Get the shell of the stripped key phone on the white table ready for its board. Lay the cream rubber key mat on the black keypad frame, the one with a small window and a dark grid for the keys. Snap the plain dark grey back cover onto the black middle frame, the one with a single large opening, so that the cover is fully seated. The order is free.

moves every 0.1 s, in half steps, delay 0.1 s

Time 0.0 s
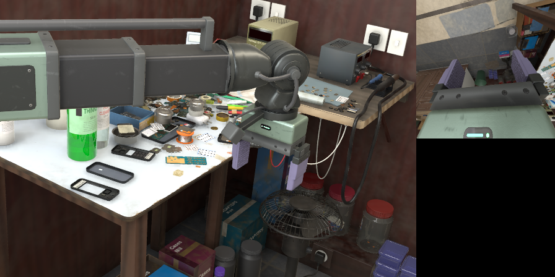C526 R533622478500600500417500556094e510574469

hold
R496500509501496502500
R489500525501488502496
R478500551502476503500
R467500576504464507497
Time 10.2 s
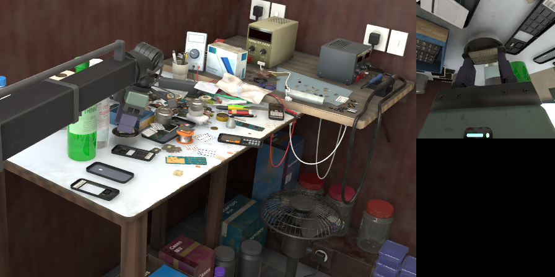C526 R456668616472596492525500403046e459622596

R502492499496500514500
R501488502495500519500
R501482502495500524500
R503482501495500524500
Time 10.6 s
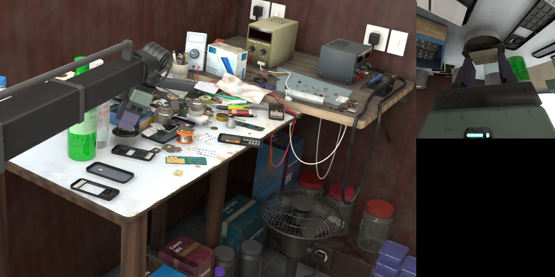C526 R456666616460591489525500403046e464622598

R502484499495500519500
R502488499496500514500
hold
hold
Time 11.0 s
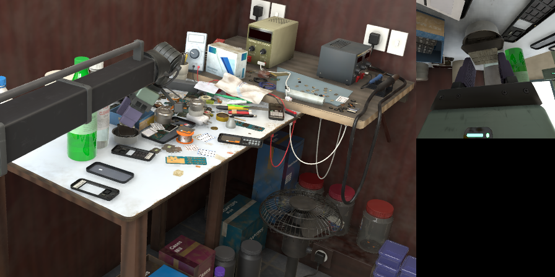C526 R457663615449585487525500403046e470622600

hold
R498496501
R498482501e498482501
R500468500e500468500
R502464499e500464500
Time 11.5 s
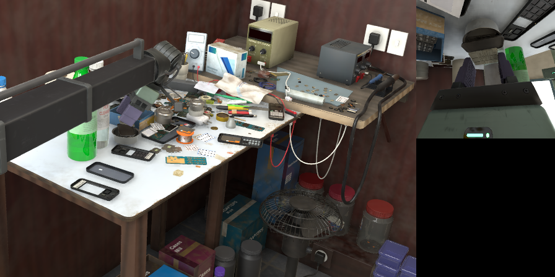C526 R456661616449585487525500403046e470620600

R500472500e500472500
R500486500e500486500
hold
hold
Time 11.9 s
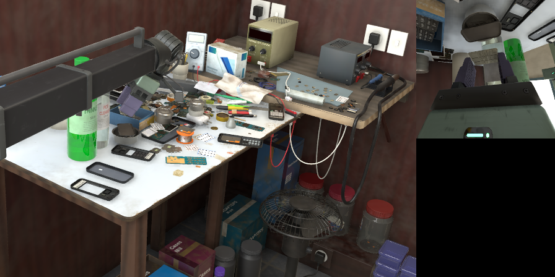C526 R457655615449585487525500403046e470614600

hold
hold
R503502498494510497500
R510504494487524493500
R517506489481540490500
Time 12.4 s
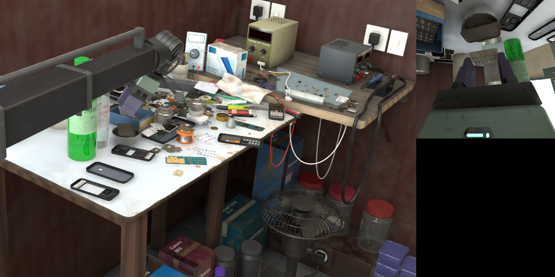C526 R457656615450585486522498402046e470614600

R522506486473554485500
R527506483470562482500
R529508482468566483500
R531508481470568482500
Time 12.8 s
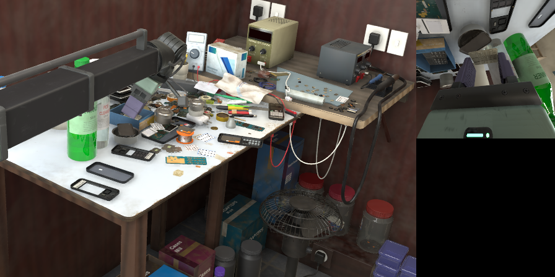C526 R462657612454588489482478404046e472614596

R531508481470570482500
R528506480471570484500
R529508482472570483500
R531506481472570483500
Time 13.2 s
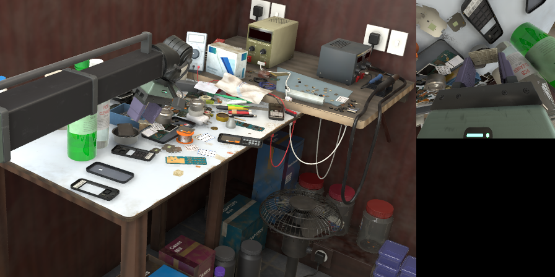C526 R468659608460591491433464435046e475614591

R530506479473570485500
R526506481476572486500
R521504484476572486500
R515504485474572487500
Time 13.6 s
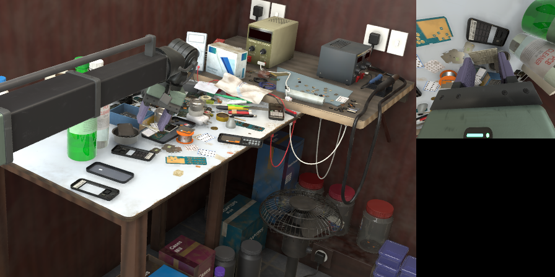C526 R475660603466594493407466489046e478614586

R508502489473572488500
R502502492474572489500
R501502493475572489500
R500500491475572489500
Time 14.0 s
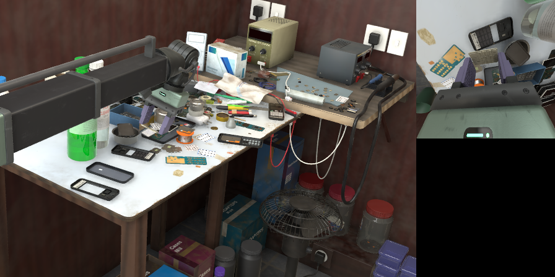C526 R477661601471595491414478547046e478614584

R500500491475572489500
R499502494477574488500
R499502494477574488500
R498502492477572488500
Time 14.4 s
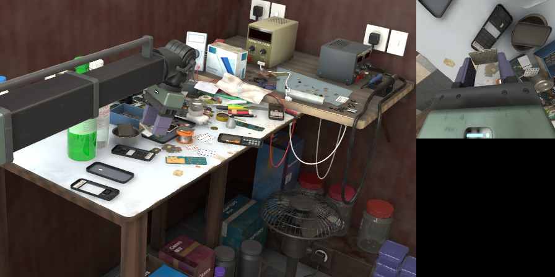C526 R477661599474596489453497588046e476614583

R496502493477572488500
R493500495478572485500
R490500494477572483500
R488500495476572481500
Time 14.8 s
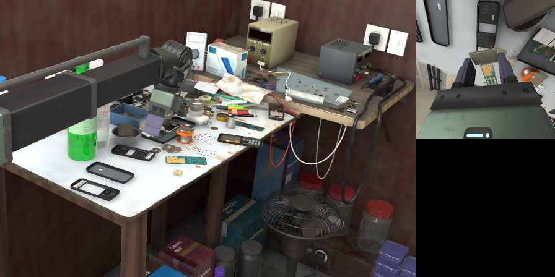C526 R476661598477596486509517598046e474614583

R486500496476572481500
R486500496478570480500
R486500496478570478500
R486500496480572477500
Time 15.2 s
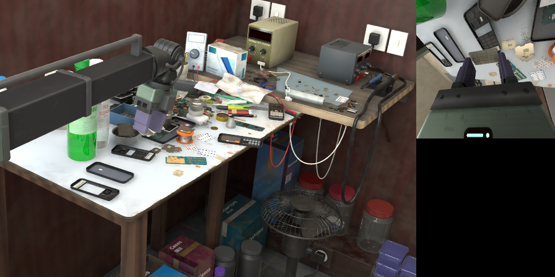C526 R473661596481596480562528574046e470614585

R487500498482572476500
R487500498482570476500
R487500498484570475500
R489498497485568474500
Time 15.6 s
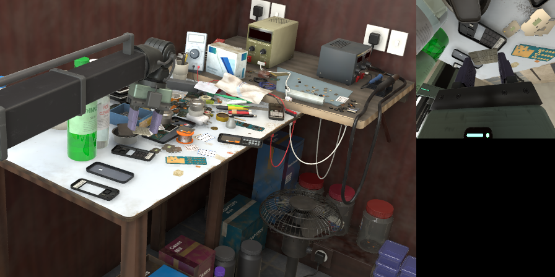C526 R470661596486596474595520525046e465614586

R489496497486562476500
R492498498489548481500
R495500498493530488500
R497500499497514495500
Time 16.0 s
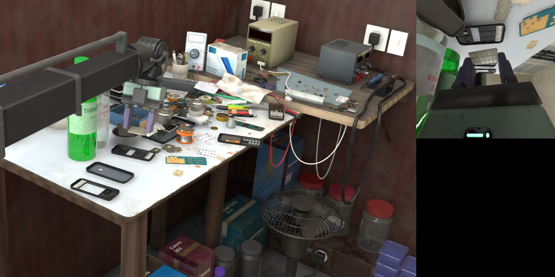C526 R468660595491595470598503478046e461614588

hold
hold
R500500500500500500500
R500510500e500510500
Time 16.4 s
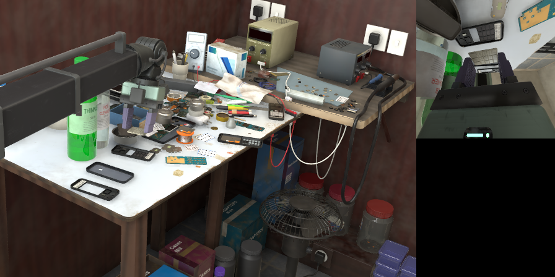C526 R467660595491595469596500472046e461614588

R500526500e500526500
R500542500e499538498
R500548500e501542497
R500548500e499544498
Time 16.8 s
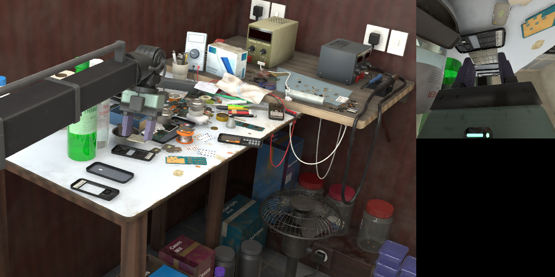C526 R467667595491595469596500472046e461619588

R500540500e501540502
R500522500e501524502
hold
R500498500
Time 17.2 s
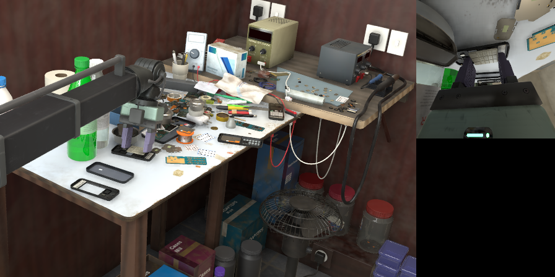C526 R467674595491595469596500472046e461628588

hold
hold
R500502500503502498500
R500504500508502498500
R499506498510500497500
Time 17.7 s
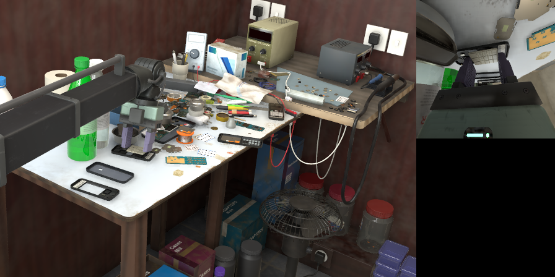C526 R467674595491595470596500471046e461627587

R499506498511500496500
R499506498512500498500
R500506500512500498500
R500504500510500497500
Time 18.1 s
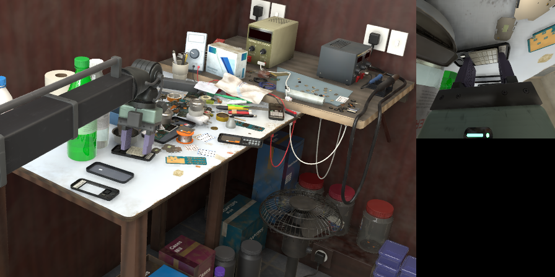C526 R467675595493597478596500471046e459627583

R500502500505500497500
R501500497
R500500496
R497500495
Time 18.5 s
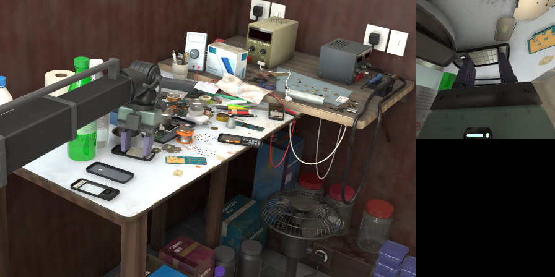C526 R467676595495598483596500471046e458628581

R497500495500500500510
R499500498500500500506
hold
R500500500
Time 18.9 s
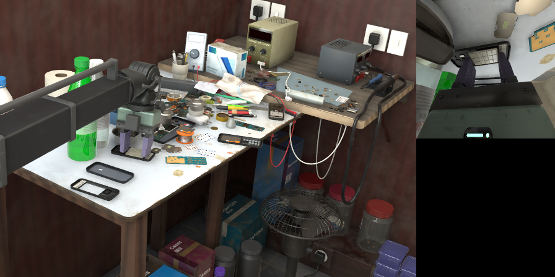C526 R467675594495598483596500471049e458628580

hold
hold
hold
hold
R500494500
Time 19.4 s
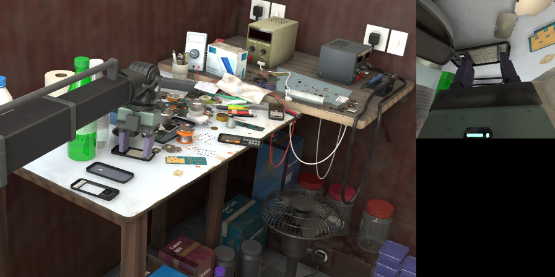C526 R467675594495598483596500471052e458628580

R500482500e501482497
R500468500e501468497
R500464500e501464497
R500472500e501472497
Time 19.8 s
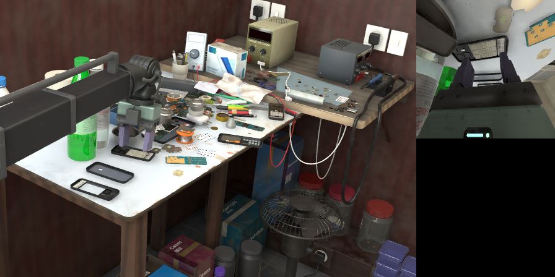C526 R467671594495598483596500471052e458624580

R500486500e501486497
hold
hold
R495502491505494509500
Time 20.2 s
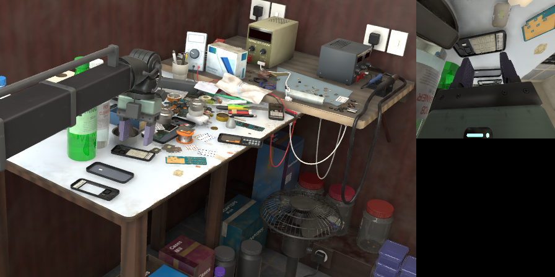C526 R467668594495598483596500471052e458620580

R490500483508484518503
R484496472515472531500
R476492465523462542505
R475484459533456548500
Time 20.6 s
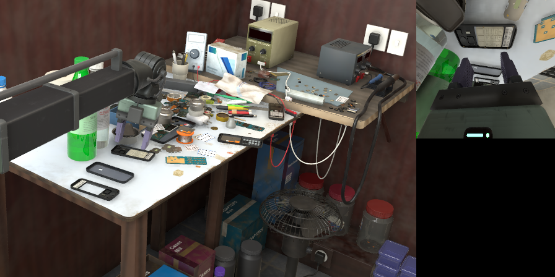C526 R464667589480597490597519488057e461620574

R478476460541454548500
R483468461546456545500
R487460464553458542504
R491452464560462538500
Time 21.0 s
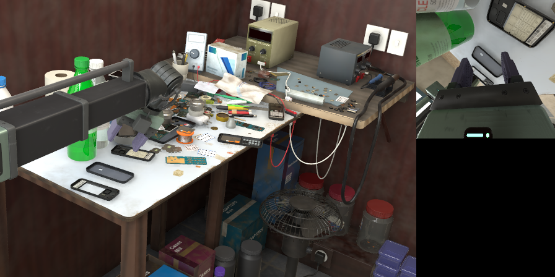C526 R459662581448585507582547532061e469620558

R498446463562464534500
R505442463567466529500
R510436465572472526504
R516434463573476521500
